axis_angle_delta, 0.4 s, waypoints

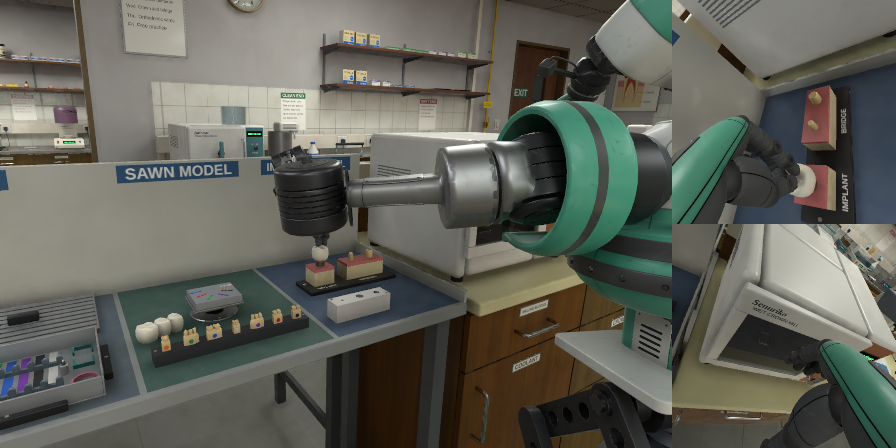R 392 -30 333, 0 0 -100, 100 0 0, 96, tips 15 -12 123, 21 106 124, 4 106 125, -13 107 122, -28 104 102. L 524 445 120, -1 -1 -100, -83 56 0, 0, tips 15 -40 125, 24 -51 126, 6 -51 126, -10 -40 66, -21 -39 60. Base. Camera -468 551 411, 96 -14 -24, -14 -99 2

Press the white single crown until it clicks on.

right position: 0.0 0.0 0.0
left position: -0.1 0.0 -1.2; rotation: -0.02 -0.09 -1.00 1.4; thumb: 0.2 -1.4 -0.5; index: -0.2 0.7 -0.3; middle: -0.1 0.7 -0.4; ring: 0.0 0.0 -0.5; little: 0.1 -0.1 -0.4
